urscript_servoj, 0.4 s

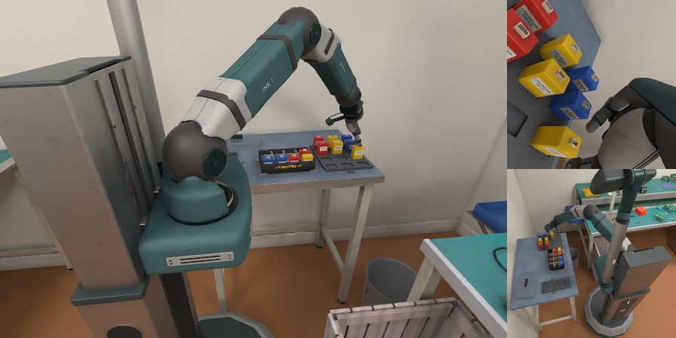R joints -41 53 76 10 -41, 608 470 80, 41 -17 -90, 29 96 -5, 23, tips 15 21 124, 15 73 125, 7 43 74. Torso joints 616. Base. Camera 129 -425 497, 6 87 -49, 100 -9 -3
servoj([-0.7240, 0.9209, 1.3230, 0.1699, -0.7145])
rq_move(195)
set_thumb([0.015, 0.021, 0.124])
set_index([0.015, 0.073, 0.125])
set_middle([0.007, 0.043, 0.074])
set_torso([0.616])
set_base([0.000, 0.000, 0.0000])

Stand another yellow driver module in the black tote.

servoj([-0.7243, 0.9658, 1.3102, 0.1353, -0.7146])
set_thumb([0.016, 0.020, 0.124])
